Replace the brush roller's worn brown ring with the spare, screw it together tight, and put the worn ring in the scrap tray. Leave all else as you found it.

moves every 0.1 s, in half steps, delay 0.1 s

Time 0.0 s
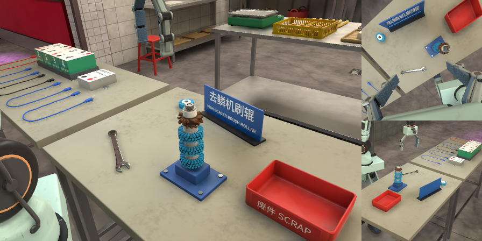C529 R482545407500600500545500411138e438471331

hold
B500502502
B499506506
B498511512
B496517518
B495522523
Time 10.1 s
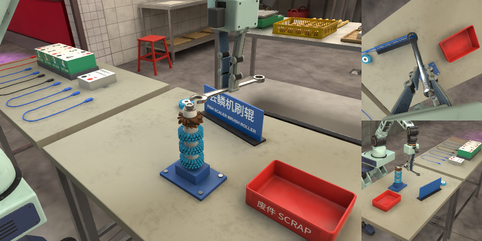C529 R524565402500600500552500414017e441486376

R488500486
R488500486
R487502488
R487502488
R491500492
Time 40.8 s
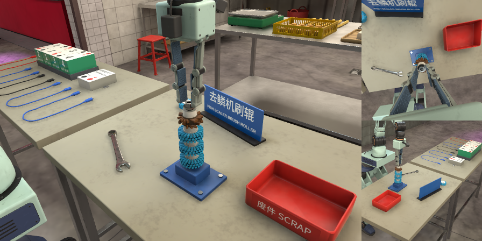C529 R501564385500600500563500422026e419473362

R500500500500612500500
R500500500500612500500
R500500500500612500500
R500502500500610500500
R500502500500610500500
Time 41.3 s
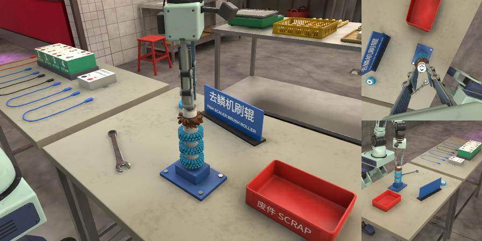C529 R501564385500600500465500406026e418473363

R500502500499612501500
R500504500499612501500e501500499
R500504500500604500474
R499502499499572499500
R499500501500526500500
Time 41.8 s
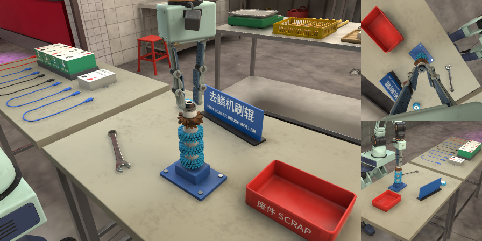C529 R501565385500600500404500471019e418473364

R500500500500464500500
R500500500500414500500
R500500500500392500500
R500500500500388500500
R500500500500386500500
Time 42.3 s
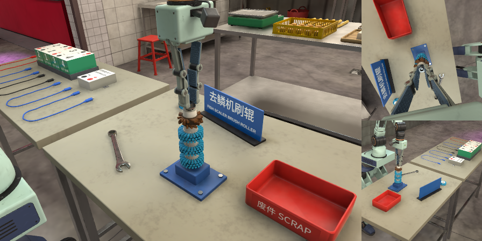C529 R501565385500600500437500422016e419473363

R500500500501388501500
R501500501501388501500
R501500501500386500500
R501500501500386500500
R501500501500388500500
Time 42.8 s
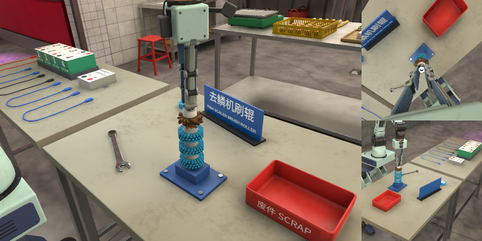C529 R501565385500600500546500411016e419473361

R500500503500388500500
R500500503500386500500
R500500503500388500500
R500500503501388501500
R500500503501388501500
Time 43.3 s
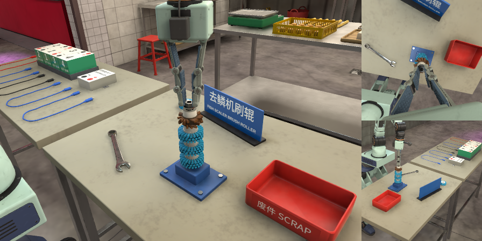C529 R501565385500600500600500495016e419473360

R500500503500388500500
R500500503500388500500
R499500501500388500500
R499498501501386501500
R499498501501394501500
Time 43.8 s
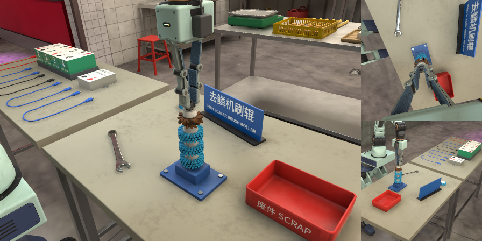C529 R501565385500600500554500584016e420473359

R499496501500434500500
R499496501500478500500
hold
hold
R499486501500506500500
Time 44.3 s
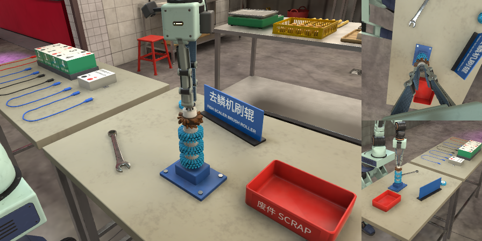C529 R501564385500600500527500596016e420473358

R500472506500516500500
R506464520500538500500
R515468539500558500500
R523494566500570500500
R527526584500578500500
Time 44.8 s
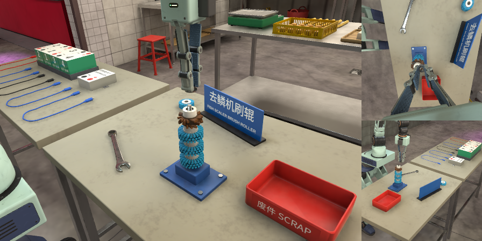C529 R503557391500600500557500582016e421473360

R529554586500584500500
R524572576501588499500
R520590560501588499500
R514600544501582499500
R512606534501580499500
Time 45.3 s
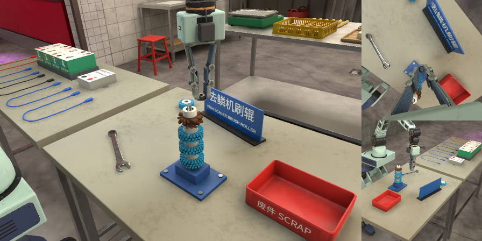C529 R509578412499600500599501511016e436482373

R508606530500580497500
R508606527500578497500
R508606524501576499500
R506594517500568500500
R503576508500554500500
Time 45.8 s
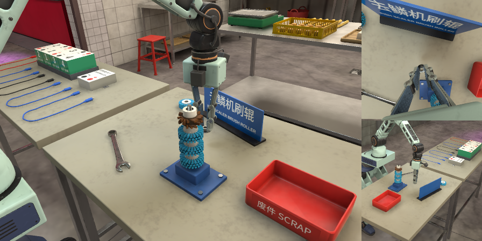C529 R511606419499600500583500444016e445491384

R502554504501534499500
R500534500501516499500
R500516500
R500504500500502500513
hold
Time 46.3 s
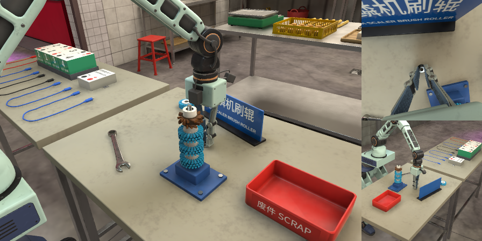C529 R512615419500600500572500431016e447495387

hold
hold
hold
hold
R499482499
R499460499
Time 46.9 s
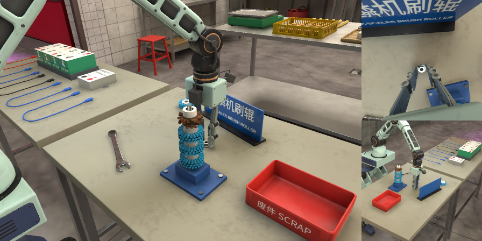C529 R512614419500600500572500431029e447495387

R497432492
R495414482500498500515
R492404470
R488404463
R486402459
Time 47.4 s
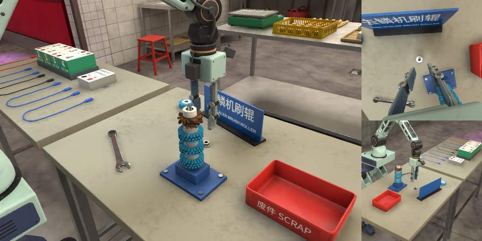C529 R510594415500600500573500431044e440487381

R486402459
R488404461
R488406458
R486410451
R483420442
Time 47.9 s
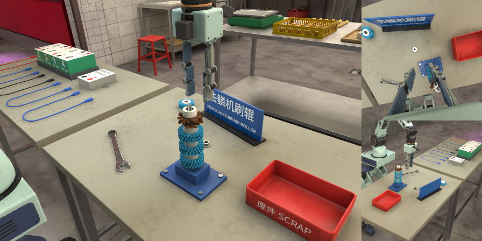C529 R506565402500600501573500431044e426477370

R477452431
R477488426
R482512438
R486518459
R493514482
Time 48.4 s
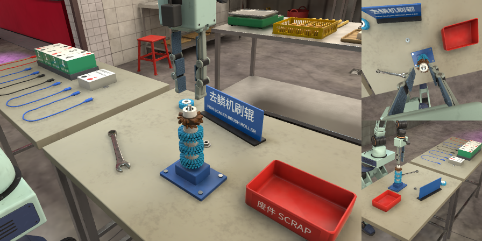C529 R501561386500600501573501431044e418473363

hold
hold
hold
R500516500
R501532499
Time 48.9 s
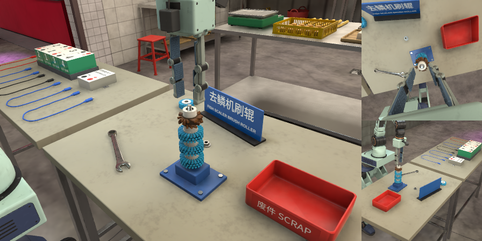C529 R501562385500600500573500431044e418473363

R501538499
R500534500
R500522500
hold
hold
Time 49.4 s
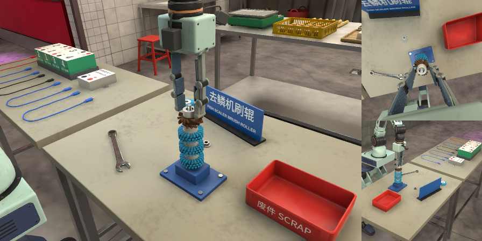C529 R501570385500600500573500431044e420474364

R500498500499500499474
R500500500
hold
hold
hold
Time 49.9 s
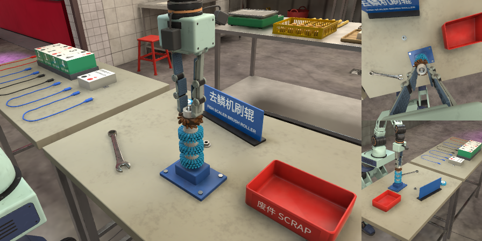C529 R501570385500600500573499431029e420474364

hold
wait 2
R500482500
R499464501
R499448504
R497444511
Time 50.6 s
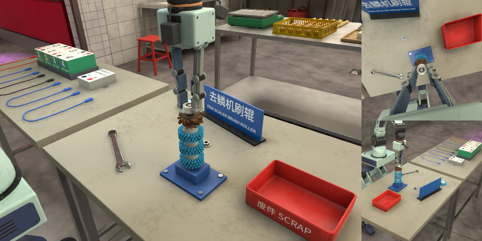C529 R501565385500600500573499431029e418473363

R491460533
R484488557
R479518577
R476542585
R478564578
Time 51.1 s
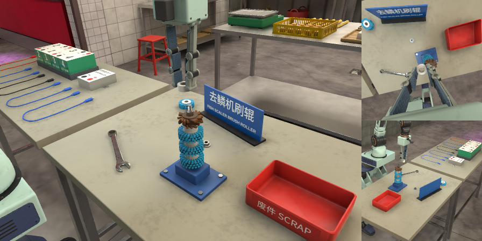C529 R497561398500600499573499431029e418473366

R480578567
R483586556
R486592550
R488594544
R487594543
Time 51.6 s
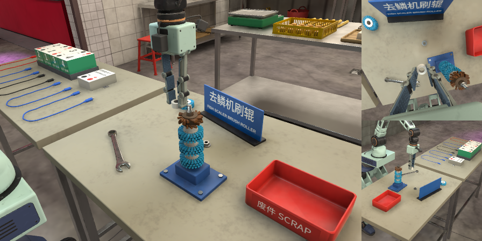C529 R492583415500600499573499431029e425477375

R488596541
R490596540
R492588528
R495578517
R496556507
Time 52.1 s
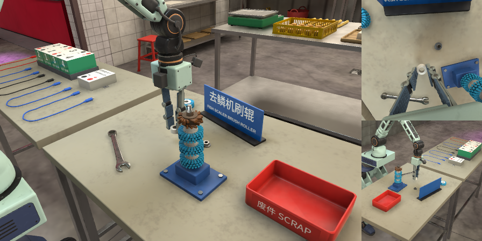C529 R489608424500600499573499431029e434485385

R499536501
R500516500
R500504500501500501516
hold
hold
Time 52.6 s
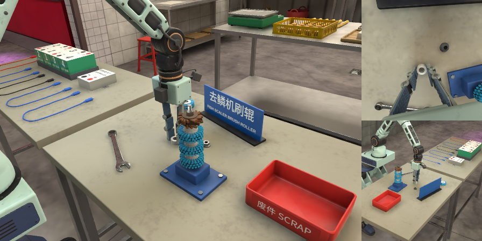C529 R489615425500600500573500431031e436487387

hold
hold
hold
R501480499
R503458497
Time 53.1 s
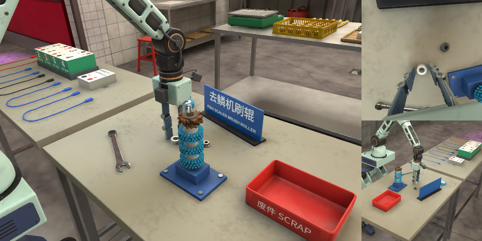C529 R489614425499600500573500431045e436486386

R513432490
R524414481500500500529
R539406471
R547408462
R551412458
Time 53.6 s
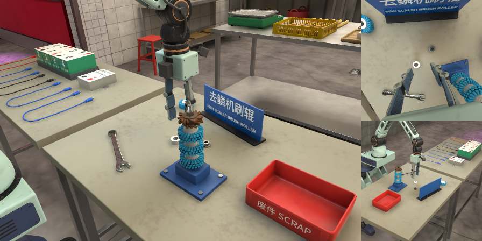C529 R497591419500600500573500431070e430481378

R549414455
R541416448
R530418440
R511424428
R495432418
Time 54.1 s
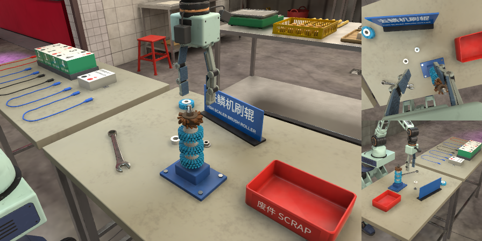C529 R506571406500600501573501431074e429478372

R483444414
R476464418
R479498438
R486528459
R494550483
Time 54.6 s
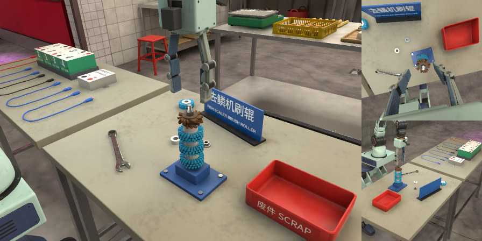C529 R501562386500600501573500431074e419473363

R498554496
R499552501
R499540501
R500524500
hold
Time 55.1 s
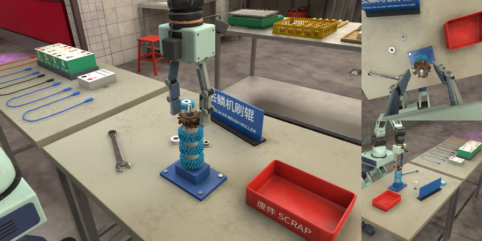C529 R501575385500600500573500431074e421474364

hold
R500500500500502500472
hold
hold
hold
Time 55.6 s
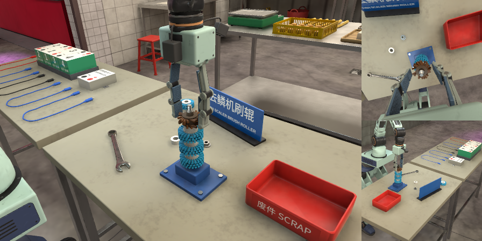C529 R501575385500600500572500431057e422474364

hold
hold
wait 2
R500482500
R500462500
R500448500
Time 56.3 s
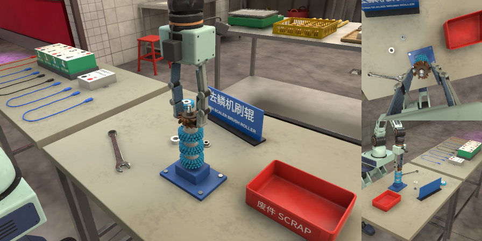C529 R501574385500600500572500431057e421474364

R503442500
R510438496
R521444490
R549466475
R573494462
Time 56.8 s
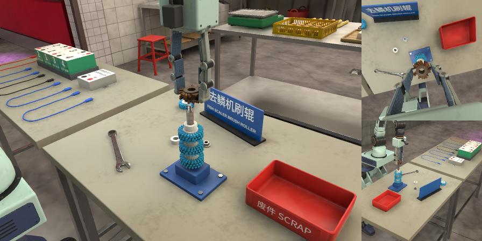C529 R503558384500600500572500431057e419473362

R588518454
R592530453
R590542456
R587554456
R578568459
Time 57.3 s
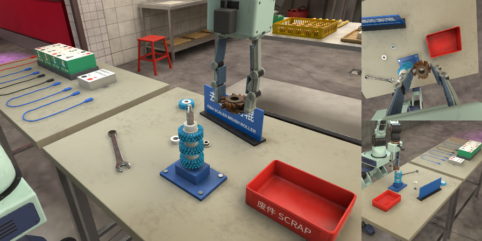C529 R525563372499600500572501431057e439482364

R571578463
R567582467
R564584467
R563586469
R557582472
